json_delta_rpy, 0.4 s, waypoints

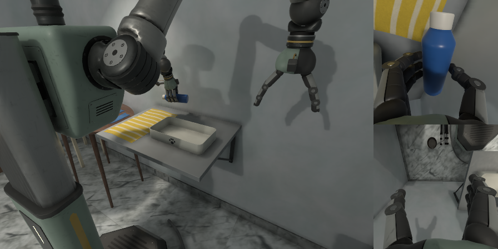R 312 -580 1144, 0 0 -100, 0 100 0, 126, tips 0 -75 145, 23 74 147, 0 74 147, -23 74 147. L 720 47 943, 38 -3 -92, 90 23 37, 49, tips 0 34 144, 23 -33 146, 0 -33 146, -23 -33 146. Base. Camera -263 -568 1338, 78 42 -46, 47 -88 -2

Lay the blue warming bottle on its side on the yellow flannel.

{"right": {"position": {"x": -1.0, "y": 0.6, "z": 0.4}, "rotation": {"roll": -0.1, "pitch": 0.0, "yaw": 0.0}}, "left": {"position": {"x": -134.6, "y": 91.5, "z": -4.0}, "rotation": {"roll": -2.5, "pitch": 17.3, "yaw": -12.2}, "grip": 0.28, "thumb": {"thumb_x": 0.0, "thumb_y": -25.3, "thumb_z": -7.7}, "index": {"index_x": 0.0, "index_y": 14.0, "index_z": -3.0}, "middle": {"middle_x": 0.0, "middle_y": 14.0, "middle_z": -3.1}, "ring": {"ring_x": 0.0, "ring_y": 15.0, "ring_z": -3.1}}, "base": {"forward": 0.0, "left": -0.1, "turn_left": 0.0}}
